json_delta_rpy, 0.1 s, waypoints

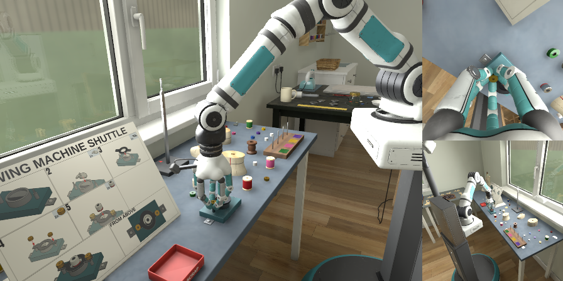R 586 258 52, 0 0 -100, -48 -88 0, 17, tips 0 -13 148, 13 -4 148, 13 12 148, -11 15 148, -14 -4 148. Base. Camera 432 965 506, 20 -92 -35, -98 -20 -3

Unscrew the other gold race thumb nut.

{"arm": {"position": {"x": -1.6, "y": -0.2, "z": -2.1}, "rotation": {"roll": 0.0, "pitch": 0.1, "yaw": 19.5}, "grip": 0.01, "thumb": {"thumb_x": 0.0, "thumb_y": 3.0, "thumb_z": -2.0}, "index": {"index_x": -6.0, "index_y": 2.0, "index_z": -3.0}, "middle": {"middle_x": -6.0, "middle_y": -2.0, "middle_z": -3.0}, "ring": {"ring_x": 4.0, "ring_y": -5.0, "ring_z": -3.0}, "little": {"little_x": 5.0, "little_y": 1.0, "little_z": -3.0}}, "base": {"forward": 0.0, "left": 0.1, "turn_left": 0.0}}
